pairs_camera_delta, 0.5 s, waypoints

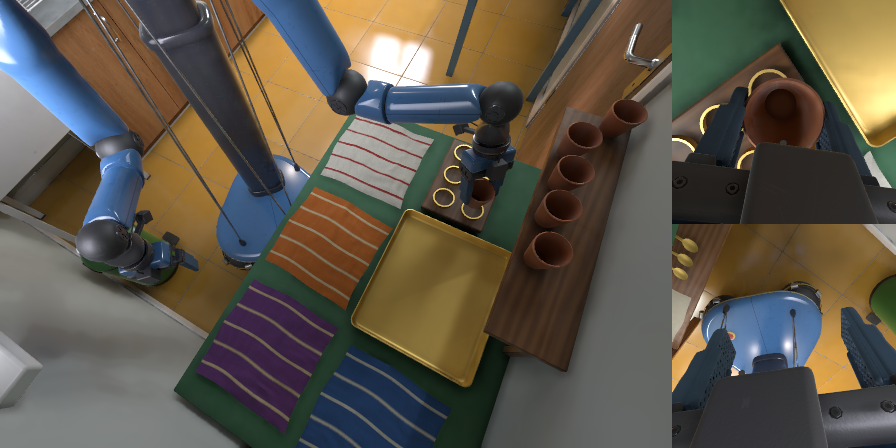R -395 114 761, 8 38 92, -96 28 -3, 94. L 335 -72 734, 17 65 74, -95 30 -4, 60. Base. Camera 796, -8 -38 -92

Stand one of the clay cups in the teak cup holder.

R: position x=+0 y=+0 z=+0 | L: position x=+12 y=+8 z=+20 rotation rx=+0.0 ry=+0.1 rz=-0.1 grip=-5 | base forward=+0 left=+0 turn_left=+0.0
